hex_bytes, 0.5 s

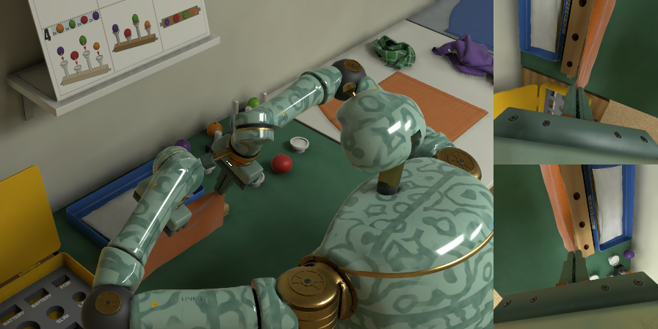R 18 1003 1233, -26 94 23, -70 -35 62, 2. L -122 1001 1079, -27 93 23, 70 36 -62, 3. Base. Camera 1172, 4 60 80, 100 -7 0

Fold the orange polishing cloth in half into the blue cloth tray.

6EAB058BE5E77FE808FFF9104FA8B7A0E7E6805F27800800800
